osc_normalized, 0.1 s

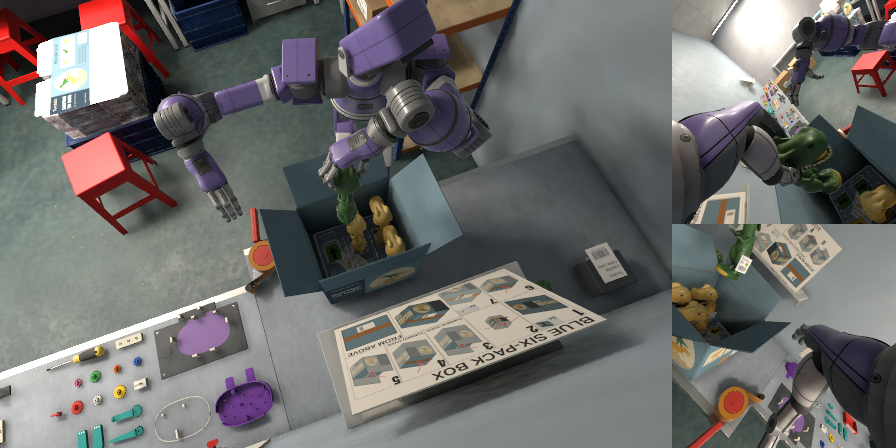R 468 -372 1202, 17 0 -99, 81 57 14, 96, tips 15 -36 106, 21 130 107, 4 130 109, -13 131 104. L 490 -47 1342, 21 -13 -97, -22 96 -18, 46, tips 15 -14 124, 21 -72 125, 4 -78 125, -12 -71 121. Base. Camera 878 -1 2097, -34 -8 -94, -2 100 -8

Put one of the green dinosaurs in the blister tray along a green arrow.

[0.000, 0.000, 0.000, 0.000, 0.000, 0.000, -1.00, 0.000, 0.000, 0.000, 0.000, 0.000, 0.000, 0.000, 0.000, 0.000, 0.000, 0.000, 0.000, 0.000, 0.000, 0.000, 0.000, 0.000, 0.000, 0.35, 0.000, 0.000, 0.000, 0.000, 0.000, 0.000, 0.000, 0.000, 0.000, 0.000, 0.000, 0.000, 0.000, -0.098, 0.023]
